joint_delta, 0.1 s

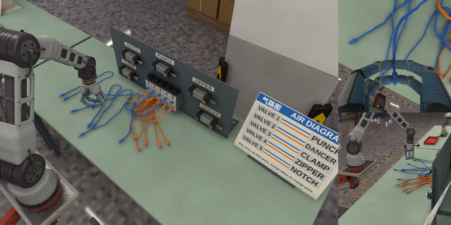R joints -22 25 114 1 45 74, 725 177 119, -7 -2 -100, 61 -79 -3, 0, tips 19 -8 131, 18 7 130, -18 11 132, -18 -12 132. Torso joints 402. Base. Camera 278 -740 1089, 50 45 -74, 65 -76 -2

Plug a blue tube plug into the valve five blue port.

R554496487466513226500t500516488i500478483m500474481r500526482
